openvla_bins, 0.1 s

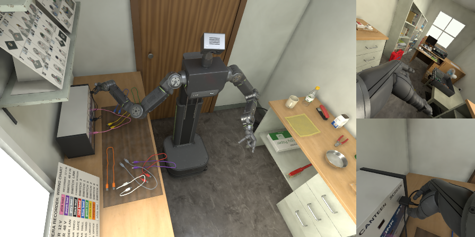R -624 -203 1544, -68 59 44, -25 -75 61, 13, tips 13 21 105, 13 58 106, 6 36 62, -8 33 55, -18 32 50. L 438 181 1313, -60 77 -23, -80 -55 24, 61, tips 13 11 103, 13 -88 104, 5 -37 62, -8 -34 56, -18 -32 50. Base. Camera 1282, 8 -65 -76

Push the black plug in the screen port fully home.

128 128 128 128 128 128 13 128 129 128 128 126 128 128 128 128 128 128 128 128 128 128 128 128 128 128 128 128 191 128 128 128 128 128 128 128 128 128 128 128 128 128 128 128 128 128 128
